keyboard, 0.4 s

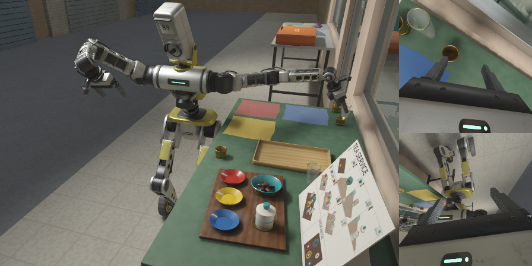R -390 489 1349, 34 81 49, -91 14 39, 110. L 759 631 1540, 50 87 1, 3 0 -100, 79. Base. Camera 755, 0 45 89, 100 0 0

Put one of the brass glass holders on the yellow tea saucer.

B -53 0 0.0
